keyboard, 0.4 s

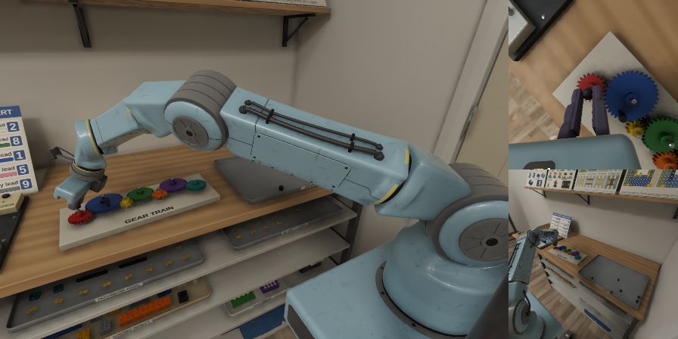R -438 374 552, -48 88 1, 2 0 100, 15. Camera 455, 1 45 89, 100 -1 0

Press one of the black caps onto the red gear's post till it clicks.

> a1 f16 x15
